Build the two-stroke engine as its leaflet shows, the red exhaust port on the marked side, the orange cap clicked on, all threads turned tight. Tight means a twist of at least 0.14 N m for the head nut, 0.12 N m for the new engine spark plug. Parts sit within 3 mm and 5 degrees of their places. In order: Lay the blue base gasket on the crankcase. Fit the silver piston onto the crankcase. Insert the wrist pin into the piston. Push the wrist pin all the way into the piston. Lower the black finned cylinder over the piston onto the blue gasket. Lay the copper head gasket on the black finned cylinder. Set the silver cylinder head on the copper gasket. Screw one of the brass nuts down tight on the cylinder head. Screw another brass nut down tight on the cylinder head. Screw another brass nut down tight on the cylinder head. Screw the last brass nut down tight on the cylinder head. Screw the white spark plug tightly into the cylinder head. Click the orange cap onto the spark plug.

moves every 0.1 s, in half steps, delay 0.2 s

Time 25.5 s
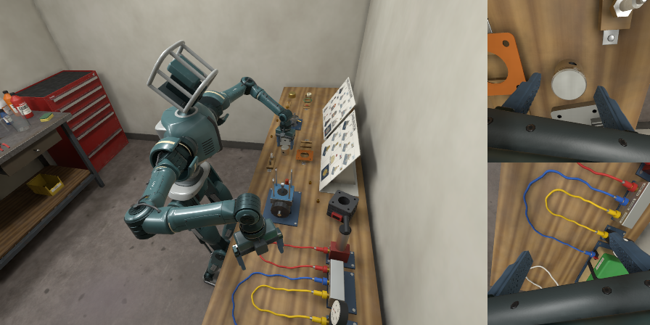C539 R502677350512599497594490534110e422638360 L547741569499600501415499553077e495653611

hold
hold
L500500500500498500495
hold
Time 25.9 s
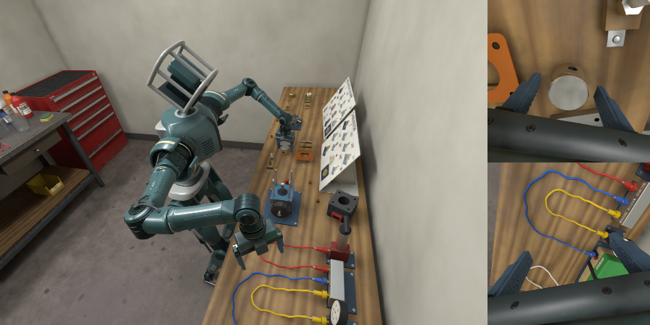C539 R502677350512599497594490534110e422638360 L546745569500600501415499553077e495654611

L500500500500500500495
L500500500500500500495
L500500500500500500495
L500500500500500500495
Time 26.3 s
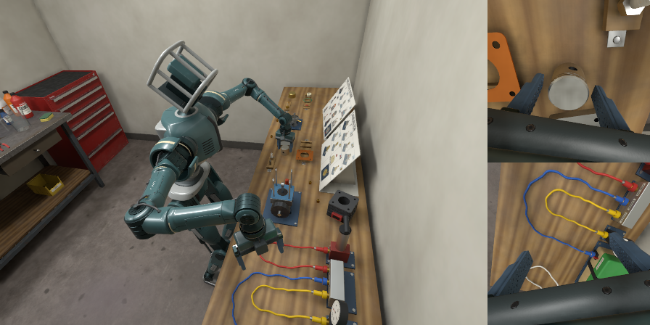C539 R502677350512599497594490534110e422638360 L546745569500600501415499552069e495654611

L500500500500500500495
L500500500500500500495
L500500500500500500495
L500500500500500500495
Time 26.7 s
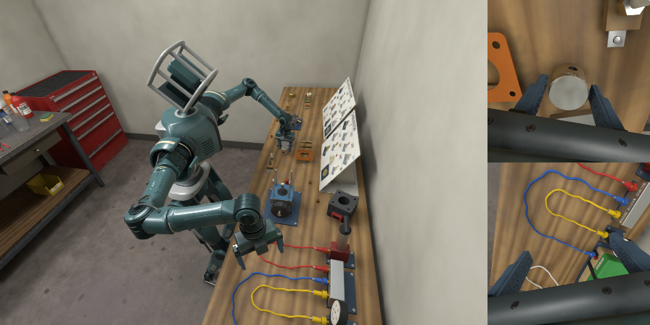C539 R502677350512599497594490534110e422638360 L546745569500600501415499552059e495654611

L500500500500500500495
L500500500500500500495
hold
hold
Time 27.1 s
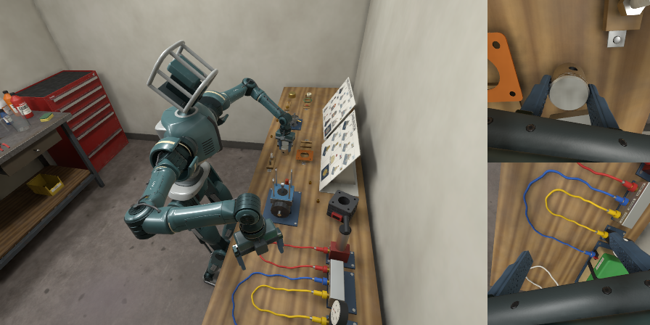C539 R502677350512599497594490534110e422638360 L546745569500600501415499552050e496654611

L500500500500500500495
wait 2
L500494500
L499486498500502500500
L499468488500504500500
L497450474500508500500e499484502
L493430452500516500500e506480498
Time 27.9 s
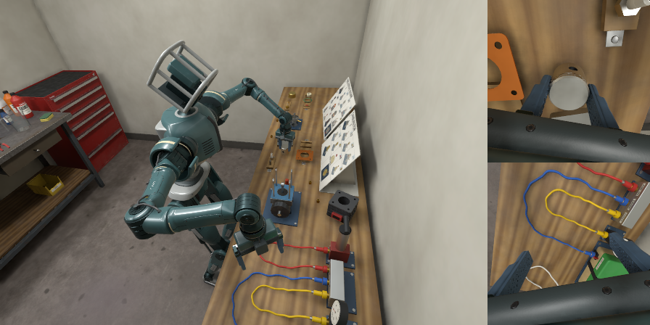C539 R502677350512599497594490534110e422638360 L546743569500600501415499553050e495653611

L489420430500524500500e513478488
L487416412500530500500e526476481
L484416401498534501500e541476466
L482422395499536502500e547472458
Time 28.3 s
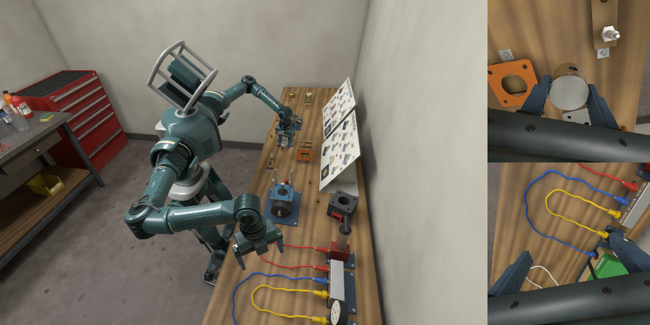C539 R502677350512599497594490534110e422638360 L545727557500600501423499564050e496650610

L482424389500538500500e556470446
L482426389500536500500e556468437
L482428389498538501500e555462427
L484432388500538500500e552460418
